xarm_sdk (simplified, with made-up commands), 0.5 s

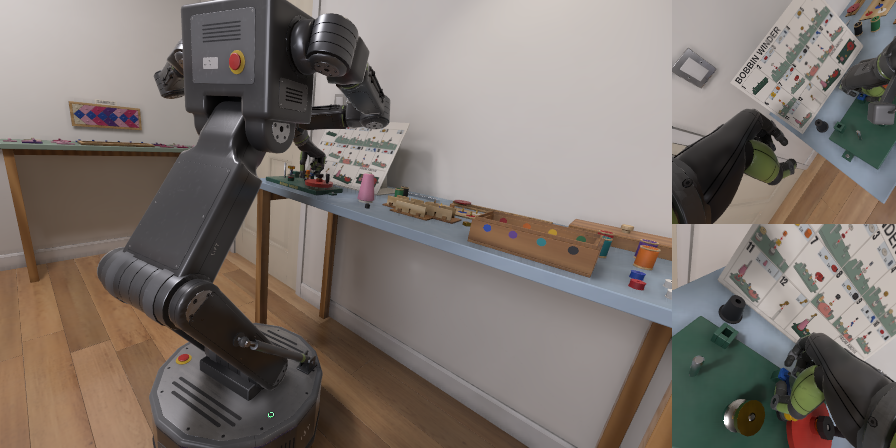R 395 46 838, -1 -8 -100, 96 -29 1, 14, tips 17 26 107, 17 67 108, 7 43 73, -10 41 64, -21 39 59. L 444 262 1014, 1 0 -100, -77 64 0, 13, tips 15 -27 124, 15 -67 125, 6 -44 74, -10 -41 66, -21 -40 60. Base. Camera -595 -603 1005, 85 45 -28, 49 -87 9
right.set_servo_cartesian([395.3, 45.8, 838.0, 179.3, 4.7, 72.9])
right.set_gripper_position(122)
right.move_thumb(17.2, 26.4, 106.7)
right.move_index(17.2, 67.0, 107.8)
right.move_middle(6.6, 43.4, 73.5)
right.move_ring(-9.8, 41.4, 63.9)
right.move_little(-21.1, 38.7, 58.6)
left.set_servo_cartesian([444.1, 262.4, 1014.4, -179.7, 0.3, -129.8])
left.set_gripper_position(113)
left.move_thumb(14.9, -27.5, 123.8)
left.move_index(15.2, -66.8, 125.4)
left.move_middle(6.1, -43.7, 73.8)
left.move_ring(-9.6, -40.6, 66.3)
left.move_little(-20.9, -39.5, 59.8)
base.move(0.0, 0.0, 0.0)

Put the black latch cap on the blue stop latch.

right.set_servo_cartesian([395.9, 44.9, 855.5, 179.3, 4.7, 72.9])
right.move_thumb(17.2, 26.5, 106.6)
right.move_index(17.0, 67.8, 107.1)
right.move_middle(6.6, 43.4, 73.7)
right.move_ring(-9.8, 40.4, 65.5)
right.move_little(-21.1, 38.7, 59.6)
left.set_gripper_position(111)
left.move_index(15.3, -66.7, 125.4)
left.move_middle(6.0, -43.9, 73.9)
left.move_ring(-9.6, -40.7, 65.9)
left.move_little(-21.3, -39.3, 59.2)
base.move(-0.1, -0.1, 0.0)
